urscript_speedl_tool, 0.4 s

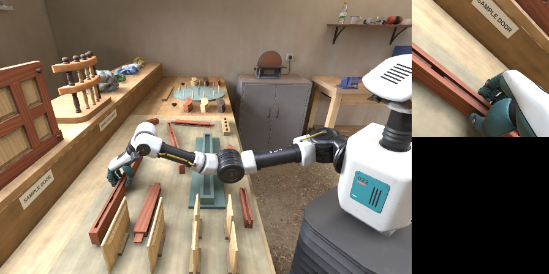R -305 544 698, 0 100 0, -100 0 -6, 19, tips 16 32 123, 21 66 125, 4 66 125, -12 65 122, -28 64 109. Base. Camera 598, 0 44 90, 100 -1 0

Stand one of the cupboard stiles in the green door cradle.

speedl(in_tool([0.000, 0.000, -0.061, 0.00, 0.00, 0.00]), a=5)
rq_move(244)
set_thumb([-0.001, 0.006, -0.001])
set_index([0.001, -0.003, 0.000])
set_middle([0.000, -0.003, 0.001])
set_ring([0.000, 0.000, 0.000])
set_little([0.000, 0.000, 0.000])
set_base([0.000, 0.000, 0.000])
